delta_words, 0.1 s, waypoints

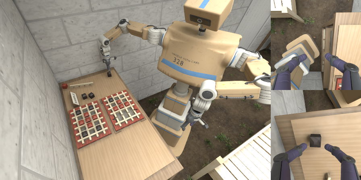R -244 839 1044, 0 100 0, 33 0 -94, 44, tips 0 -31 146, 0 30 146. L 321 741 403, 0 100 0, -87 0 -50, 45, tips 0 31 146, 0 -31 146. Base. Camera 1718, 1 73 69, 100 -1 0

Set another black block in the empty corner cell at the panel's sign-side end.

R left 1 down 16 tipaway 0 close 1t500500500i500500500 L right 0 close 1t500500500i500500500 B500500500
